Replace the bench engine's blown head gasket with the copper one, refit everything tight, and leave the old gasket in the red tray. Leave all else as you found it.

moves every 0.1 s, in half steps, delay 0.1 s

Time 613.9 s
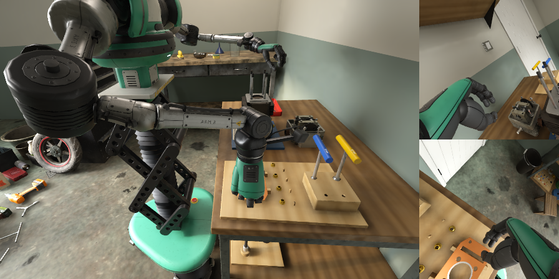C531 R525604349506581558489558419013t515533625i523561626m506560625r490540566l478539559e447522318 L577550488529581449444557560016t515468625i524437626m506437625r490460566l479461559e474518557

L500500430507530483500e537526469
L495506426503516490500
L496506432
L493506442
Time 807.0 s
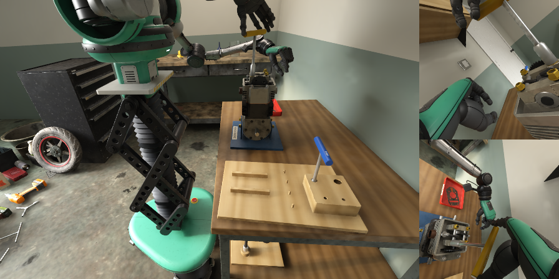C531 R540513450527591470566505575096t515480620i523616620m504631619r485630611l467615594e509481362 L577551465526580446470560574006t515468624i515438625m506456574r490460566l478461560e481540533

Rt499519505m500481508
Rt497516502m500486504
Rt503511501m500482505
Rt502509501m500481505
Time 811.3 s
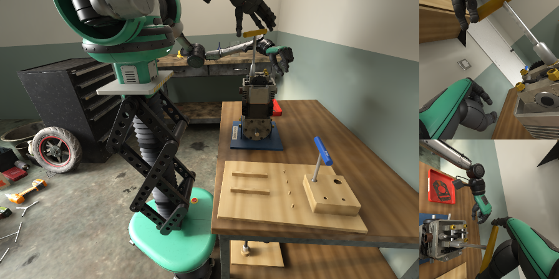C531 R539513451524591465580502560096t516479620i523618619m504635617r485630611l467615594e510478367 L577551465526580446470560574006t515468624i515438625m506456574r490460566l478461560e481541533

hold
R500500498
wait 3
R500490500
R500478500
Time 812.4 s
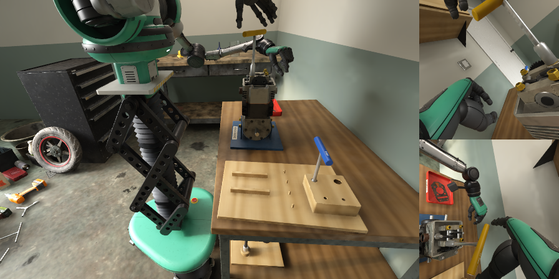C531 R539506451524591465580502560096t516479620i523618619m504635617r485630611l467615594e510475368 L577551465526580446470560574006t515468624i515438625m506456574r490460566l478461560e481541533

hold
hold
hold
R496508502498488502500
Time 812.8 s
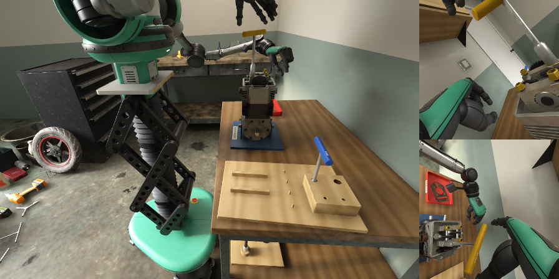C531 R539505451524591465580502560096t516479620i523618619m504635617r485630611l467615594e510475368 L577551465526580446470560574006t515468624i515438625m506456574r490460566l478461560e481541533

R492518505498476504500
R494528505498474504500
R500530500500480504500
R504528496500488502500
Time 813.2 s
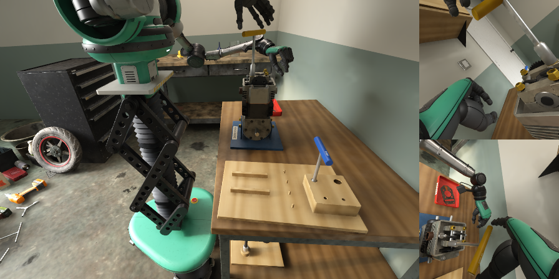C531 R538509451527591468571504570096t516479620i523618619m504635617r485630611l467615594e510477365 L577551465526580446470560574006t515468624i515438625m506456574r490460566l478461560e481541533

R505524493
R504514496500498500500
hold
hold
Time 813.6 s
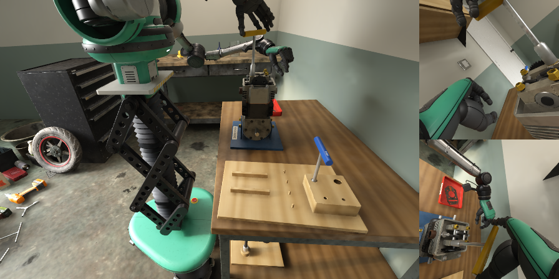C531 R539513451528591469568505573096t516479620i523618619m504635617r485630611l467615594e509480363 L577551465526580446470560574006t515468624i515438625m506456574r490460566l478461560e481541533

hold
Rt499509503m500487506
Rt499522504m500480509
Rt499519504m500480508
Rt498510501m500483505
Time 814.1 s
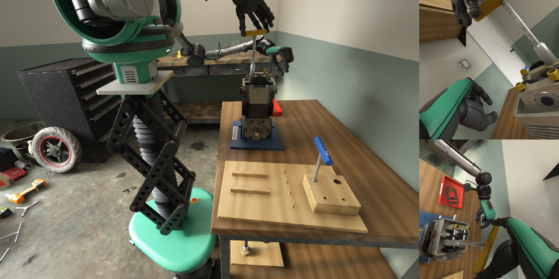C531 R539513451527591469568505573096t515488622i523618619m504624622r485630611l467615594e509480363 L577551465526580446470560574006t515468624i515438625m506456574r490460566l478461560e481541533

Rt504506501m499479506
R498498500t504507501
Rt505507502m501483505
Rt504509502m502485504
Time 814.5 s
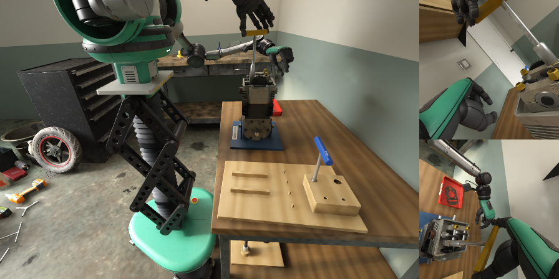C531 R539513451528591469568504573096t519490621i523618619m503619624r485630611l467615594e509480363 L577551465526580446470560574006t515468624i515438625m506456574r490460566l478461560e481541533

Rm502486504
Rt503509502m502487504
hold
hold
R498500498500502500500
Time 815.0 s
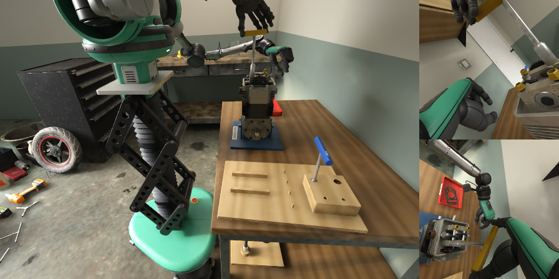C531 R539513451528591470567504574096t523489621i523618619m504619624r485630611l467615594e509480362 L577551465526580446470560574006t515468624i515438625m506456574r490460566l478461560e481541533

R496500496504502498500
R498500496504510498500
R500500498500518500500
R500500500498516500500
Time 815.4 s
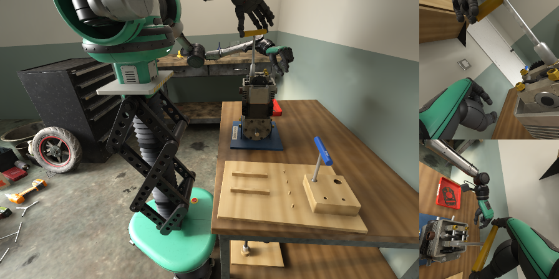C531 R539513450528591470571501570096t522489621i523618619m506619624r485630611l467615594e509480363 L577551465526580446470560574006t515468624i515438625m506456574r490460566l478461560e481541533

hold
hold
hold
hold
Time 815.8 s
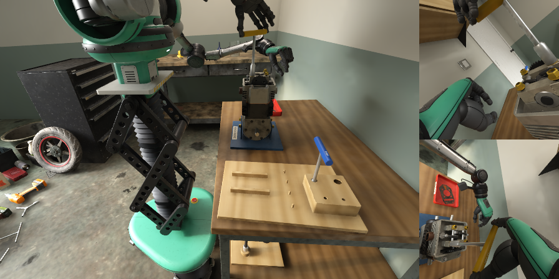C531 R539513450527591469573501568096t521489621i523618619m506619624r485630611l467615594e510480363 L577551465526580446470560574006t515468624i515438625m506456574r490460566l478461560e481541533

hold
R500502500500510502500
R500502498500514502500
Rt507509502
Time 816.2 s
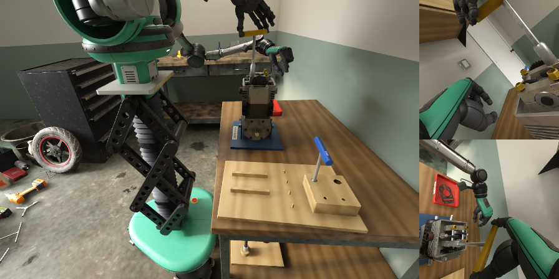C531 R539513450526591468575502567096t521489621i523618619m506619624r485630611l467615594e510480364 L577551465526580446470560574006t515468624i515438625m506456574r490460566l478461560e481541533

R502500498t510508501i498498501
R502500498500506500500t512508501i496497501
Rt510508501
Rt505506501i497498501m499488503
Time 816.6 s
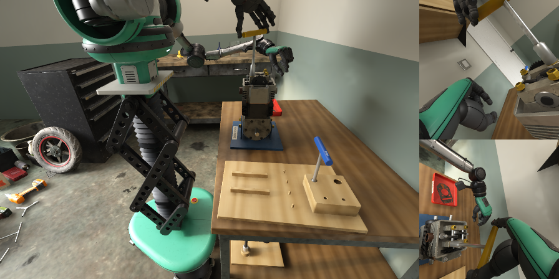C531 R539513450525591467577501564096t532495622i520615620m506610627r485630611l467615594e510480365 L577551465526580446470560574006t515468624i515438625m506456574r490460566l478461560e481541533

Rt496502501i501501500m500491502
Rt493501501i502502500m500490502
Rt484487499i501508495m500517495
R498500498t478484496m501521493
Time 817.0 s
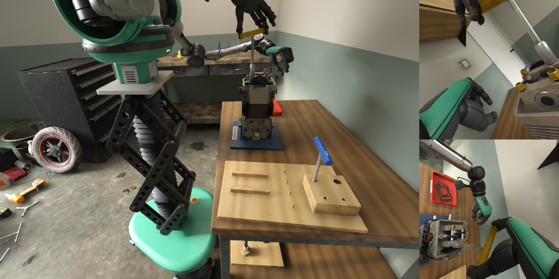C531 R539513450525591467578502563096t527495624i521618619m505608628r485630611l467615594e510480365 L577551465526580446470560574006t515468624i515438625m506456574r490460566l478461560e481541533

Rt474484493i500508495m502521493
Rt483488492i500508495m501516492
Rt499493497i501508495m499511495
Rt508498501i502506496m498506497
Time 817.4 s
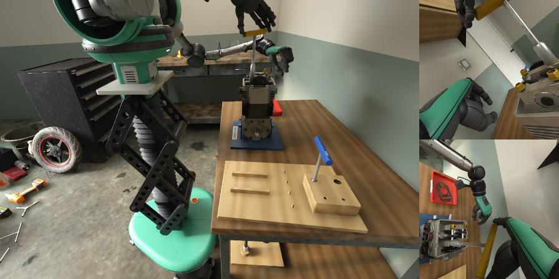C531 R539513450525591467578502563096t503476616i521627613m506634618r485630611l467615594e510480365 L577551465526580446470560574006t515468624i515438625m506456574r490460566l478461560e481541533

Rt509502503i502503498m499501500
Rt505503502m499499500
Ri501500500
hold
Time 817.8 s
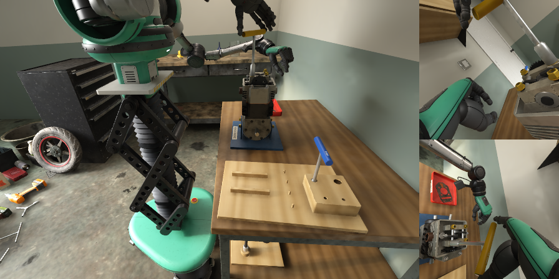C531 R539513450525591467577502563096t512479619i523629611m504635617r485630611l467615594e510480365 L577551465526580446470560574006t515468624i515438625m506456574r490460566l478461560e481541533

hold
R500478500500492504500
R500462500501484506500
R500464498503468512500
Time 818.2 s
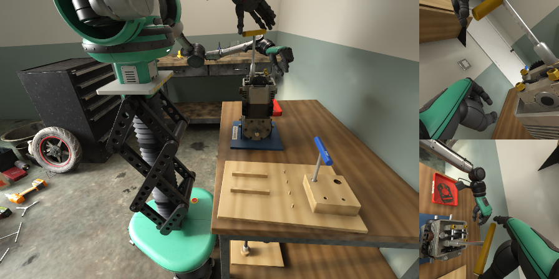C531 R539509450525592469574503567096t512479619i524629611m504634617r485630611l467615594e510479364 L577551465526580446470560574006t515468624i515438625m506456574r490460566l478461560e481541533

R500484498506452518500e488512457
R500496496508442521500e488528457
R500500496508440521500
R500502498508442521500
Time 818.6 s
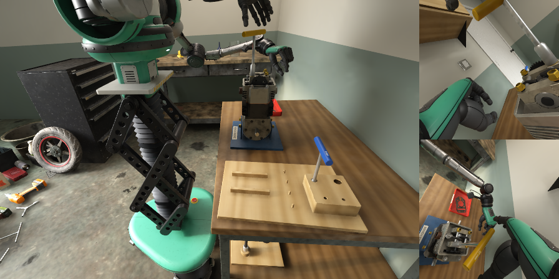C531 R539507450522595480549507587096t512479619i524629611m504634617r485630611l467615594e508481358 L577551465526580446470560574006t515468624i515438625m506456574r490460566l478461560e481540533

R502498500508442521500
R502500500506442522500
R502504498506440522500
R502510498508442521500
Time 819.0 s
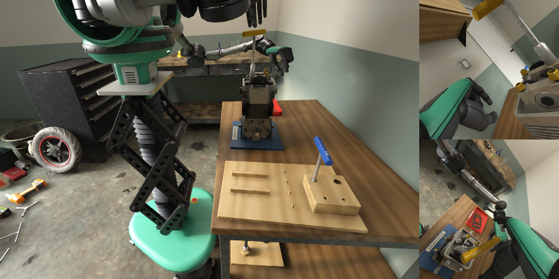C531 R539507451514599492510507599096t512479619i524629611m504634617r485630611l467615594e507488356 L577551465526580446470560574006t515468624i515438625m506456574r490460566l478461560e481541533

R502520500508442519500
R502526500506450518500
R500528500503458514500
R500518500503476508500
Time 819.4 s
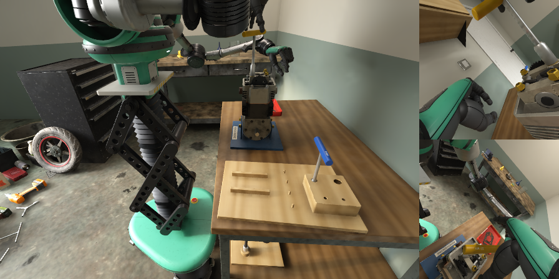C531 R539511451502600500473501596096t512479619i524629611m504634617r485630611l467615594e509495361 L577551465526580446470560575006t515468624i515438625m506456574r490460566l478461560e481541533

hold
hold
hold
R500500500t501508503i498487508m500486506r502484508
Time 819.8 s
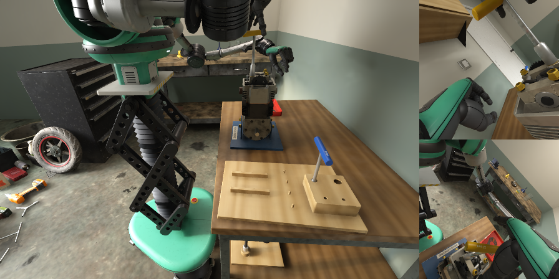C531 R538513451500600501466499594096t512479619i524629611m504634617r485630611l467615594e509497363 L577551465526580446470560574006t515468624i515438625m506456574r490460566l478461560e481541533

Rt503520505i498482510m500480509r502481510
Rt504525505i499481509m499480508r501481508
Rt504533505i500480507m499479505r498480506
Rt506539502i503480505m498479503r496479504
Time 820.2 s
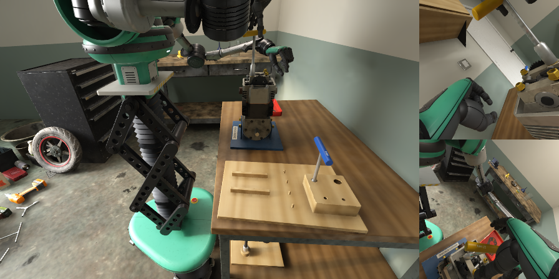C531 R539513451500600501466499594094t515501625i522609622m504613626r486608621l467615594e509497363 L577551465526580446470560574006t515468624i515438625m506456574r490460566l478461560e481541533

Rt503529501i502480504m499479502r498479503
Rt502519498i500479502m500479500r500479501
Rt500513497i499480500m501479498r502480499
Rt501512495i498480498m501480496r502480497
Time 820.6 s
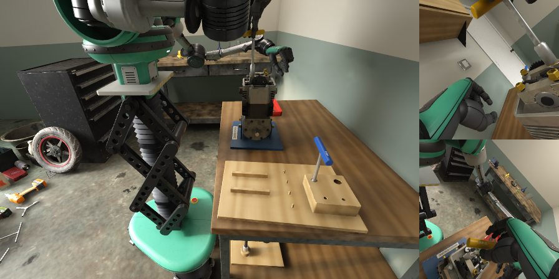C531 R539513451500600501466499594028t519536626i523578627m503581628r484579625l467615594e509497363 L577551465526580446470560574006t515468624i515438625m506456574r490460566l478461560e481541533

Rt501512495i498480496m501481494r503481496
Rt500513495i498481495m501482494r503481495
Rt500519493i499484495m501484494r503481495
Rt500523492i499485495m501484493r502481494
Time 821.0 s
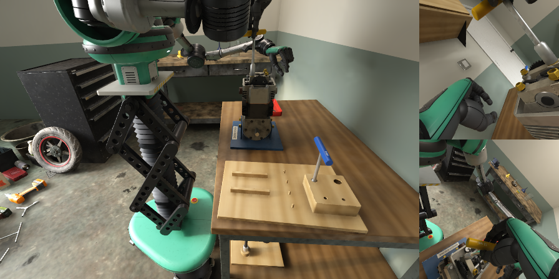C531 R539514451500600501465499594012t519534626i521558623m504564623r486569623l467615594e509497363 L577551465526580446470560574006t515468624i515438625m506456574r490460566l478461560e481541533

Ri499484493m501483491r502482493
Ri498484492m501483490r502482493
R498488500500502500500
R498486500
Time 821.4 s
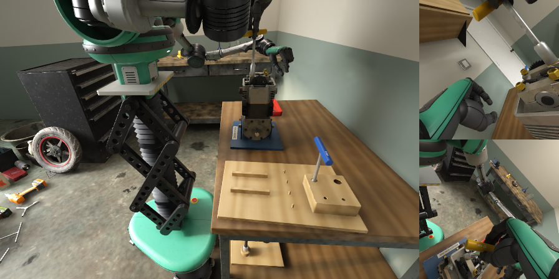C531 R539514451499600500465499594008t517532626i520552622m506557621r486563622l467615594e509497363 L577551465526580446470560574006t515468624i515438625m506456574r490460566l478461560e481541533

Rr503483492
Rt504527491
Ri502487493m499488492
hold
R498486500502504498500r501485493
R496490502500510498500t505528491i503486493
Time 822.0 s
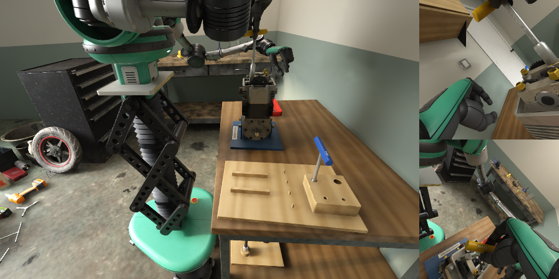C531 R539514451499600500465500594008t516530626i517552621m506556621r488561621l467615594e510497364 L577551465525580446470560574006t515468624i515438625m506456574r490460566l478461560e481541533

R496496502498518498500
R496496502498516498500e497488488
hold
hold
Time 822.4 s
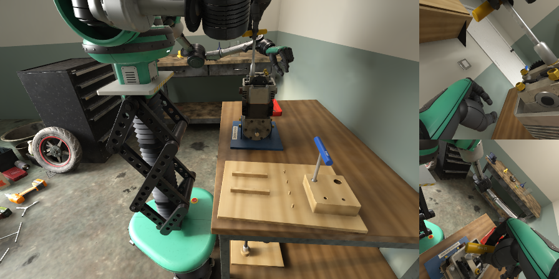C531 R538514451499600498471502596008t514529626i517550621m506556620r487561621l467615594e509495363 L577551465526580446470560574006t515468624i515438625m506456574r490460566l478461560e481541533

hold
hold
R500496502500518498500
R500498504500530500500
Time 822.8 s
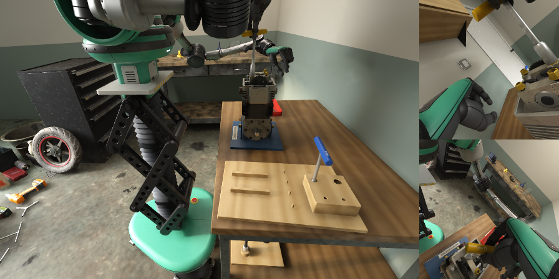C531 R538514452499600498474502597008t514529626i518549621m506555620r487561621l467615594e509495362 L577551465525580446470560574006t515468624i515438625m506456574r490460566l478461560e481541533

R500498502500526500500
hold
hold
R502498502500518498500
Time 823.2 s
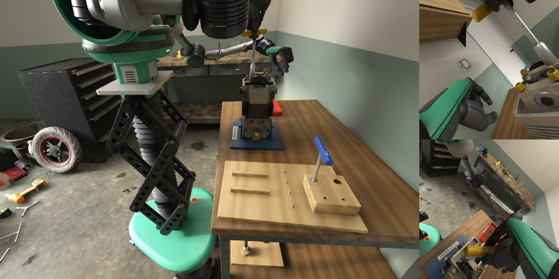C531 R538515452498600498483502599008t511528626i518548620m506555619r487561621l467615594e509495361 L577551465526580446470560574006t515468624i515438625m506456574r490460566l478461560e481541533

R502498502500530498500t510530491
R500496502500526498500i502491495
R500496500
Rt511529491
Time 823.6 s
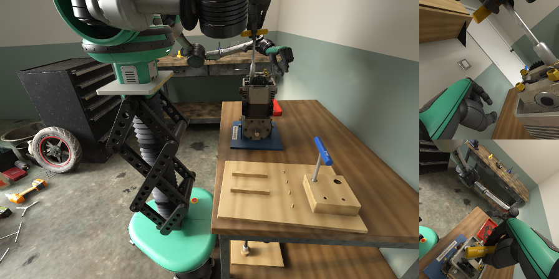C531 R538515452498600497495503600006t511529626i521546619m506555619r488561621l467615594e508495359 L577551465526580446470560574006t515468624i515438625m506456574r490460566l478461560e481541533

hold
hold
R502498502500520498500
R504500502500534500500
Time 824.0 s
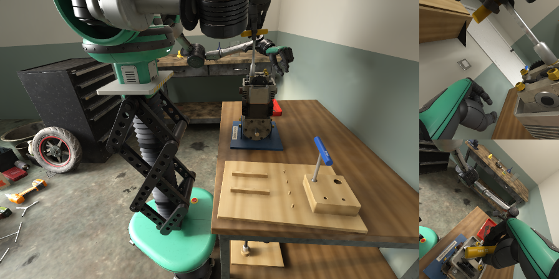C531 R538515452498600497496502600006t511529626i522546619m506554619r488561621l467615594e508495359 L577551465526580446470560574006t515468624i515438625m506456574r490460566l478461560e481541533

R502500502500530500500
hold
hold
hold
